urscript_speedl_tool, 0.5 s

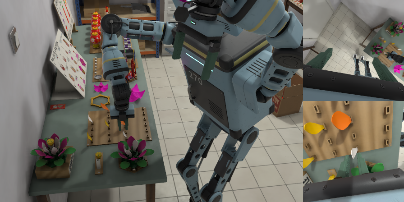R -137 1007 1171, 0 100 0, 99 0 13, 20. L 98 396 704, -18 98 -11, -52 0 85, 110. Base. Camera 1084, 0 59 81, 100 0 0

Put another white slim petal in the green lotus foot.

speedl(in_tool([0.001, 0.001, 0.032, 0.00, 0.00, 0.00]), a=5) # right
rq_move(254) # right
speedl(in_tool([0.000, 0.000, 0.000, 0.00, 0.00, 0.00]), a=5) # left
rq_move(0) # left
set_base([0.000, 0.000, 0.000])
